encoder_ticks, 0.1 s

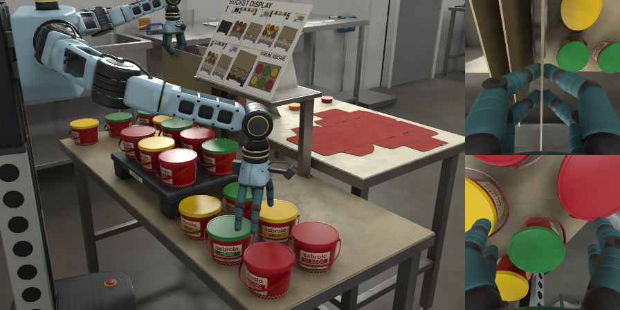R joints 68 71 -83 57 -88 74 -66, 459 -585 136, 0 0 -100, -62 -79 0, 112, tips 19 -66 131, 19 66 131, -19 66 131, -19 -66 131. L joints 75 64 -55 68 75 -107 17, 508 497 321, 0 0 -100, -96 -30 0, 0, tips 19 5 129, 19 -6 131, -19 -6 130, -19 5 130. Torso joints 711. Base. Camera 103 -1518 675, 29 88 -37, 95 -31 -1
2819,2853,1107,2697,1042,2895,1293,112,19,-66,131,19,66,131,-19,66,131,-19,-66,131,2906,2773,1419,2824,2906,829,2247,0,19,5,129,19,-6,131,-19,-6,130,-19,5,130,711,0,0,2048

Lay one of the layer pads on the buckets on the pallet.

2818,2853,1108,2697,1042,2896,1293,112,18,-66,132,19,65,132,-19,66,132,-19,-66,131,2991,2754,1434,2807,2890,736,2243,0,19,-22,108,19,35,91,-19,35,92,-19,-36,91,711,0,0,2048
